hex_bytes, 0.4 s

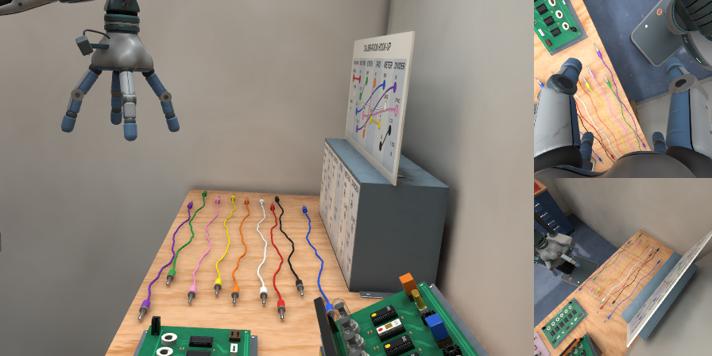R -254 135 921, 0 100 0, -39 0 92, 160, tips 0 -93 158, 93 0 158, 0 93 158, -93 0 158. Base. Camera 447, 1 23 97, 100 -6 0

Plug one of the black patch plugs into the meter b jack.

800800800800800800000800800800800800800800800800800800800CBB800804
